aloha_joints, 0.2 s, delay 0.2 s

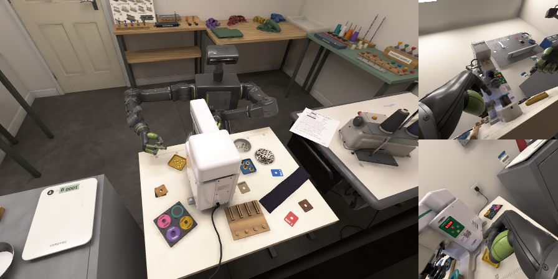R joints 103 81 -91 99 127 -24 50, 553 -312 858, 34 92 -20, 94 -35 0, 0, tips 21 44 80, 17 48 125, 6 44 74, -10 40 66, -22 39 60. L joints 109 6 -111 123 -12 -102 116, 459 -110 828, 90 -34 -27, -26 7 -96, 4, tips 15 -33 124, 16 -61 126, 6 -44 74, -10 -40 66, -22 -39 60. Torso joints 53. Base. Camera 1119 -190 1515, -67 10 -73, 10 99 4
[1.901, 0.098, -1.944, 2.145, -0.214, -1.772, 2.018, 0.05, 0.015, -0.033, 0.124, 0.016, -0.061, 0.126, 0.006, -0.044, 0.074, -0.010, -0.040, 0.066, -0.022, -0.039, 0.060, 1.803, 1.409, -1.596, 1.731, 2.216, -0.424, 0.878, 0.00, 0.021, 0.044, 0.080, 0.017, 0.048, 0.125, 0.006, 0.044, 0.074, -0.010, 0.040, 0.066, -0.022, 0.039, 0.060, 0.053, 0.000, 0.000, 0.000]

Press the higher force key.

[1.813, 0.067, -1.932, 2.054, -0.334, -1.730, 1.959, 0.04, 0.015, -0.033, 0.124, 0.016, -0.061, 0.126, 0.006, -0.044, 0.074, -0.010, -0.041, 0.065, -0.021, -0.039, 0.060, 1.827, 1.317, -1.665, 1.677, 2.244, -0.344, 0.872, 0.00, 0.021, 0.044, 0.080, 0.017, 0.048, 0.125, 0.006, 0.043, 0.075, -0.010, 0.040, 0.066, -0.022, 0.039, 0.060, 0.053, 0.000, 0.000, 0.000]
